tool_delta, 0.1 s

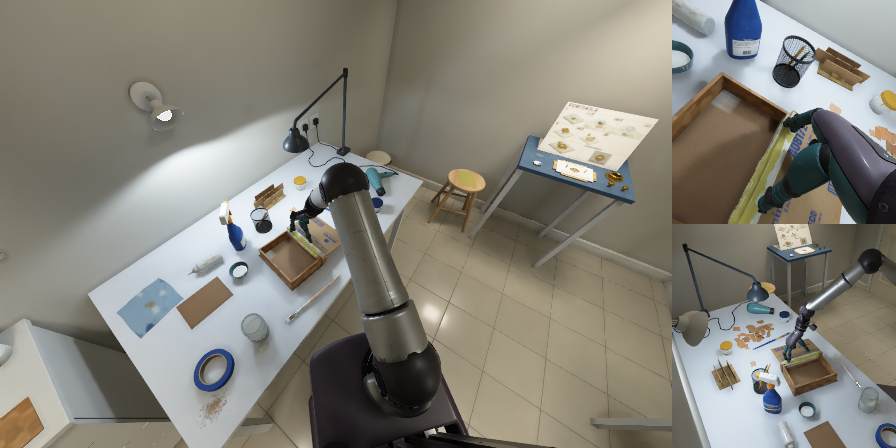R -151 764 600, 0 96 -27, -73 19 66, 96, tips 15 -13 123, 24 105 124, 7 105 125, -10 40 66, -21 39 59. Base. Camera 849, 0 76 65, 100 0 0

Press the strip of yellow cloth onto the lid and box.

R500499504502500500500t500500500i500500500m500501501r500500500l500500500 B500500500
